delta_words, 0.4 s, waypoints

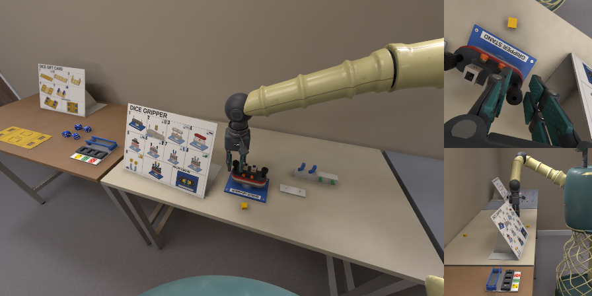R 51 472 461, 0 100 0, -100 0 10, 30. Base. Camera 604, 0 65 76, 100 0 0

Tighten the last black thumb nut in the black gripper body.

R left 8 away 4 cw 34 close 10 B500500500
